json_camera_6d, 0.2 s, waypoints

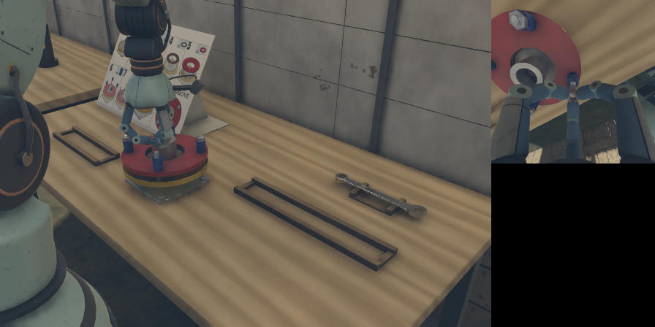R -181 -39 923, 0 88 47, -37 44 -82, 12, tips 0 -14 131, 12 7 132, -12 7 131. Base. Camera 544, 0 -88 -48
{"arm": {"position": [-0.181, -0.039, 0.923], "rotation": [0.930, 0.174, -0.325, -0.369, 0.440, -0.819], "gripper": 0.012, "thumb": [0.000, -0.014, 0.131], "index": [0.012, 0.007, 0.132], "middle": [-0.012, 0.007, 0.131]}, "base": [0.000, 0.000, 0.000]}

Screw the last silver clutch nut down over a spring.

{"arm": {"position": [-0.181, -0.039, 0.923], "rotation": [0.929, 0.175, -0.326, -0.371, 0.448, -0.814], "gripper": 0.000, "thumb": [0.000, -0.010, 0.129], "index": [0.004, 0.003, 0.126], "middle": [-0.005, 0.003, 0.126]}, "base": [0.000, 0.000, 0.000]}
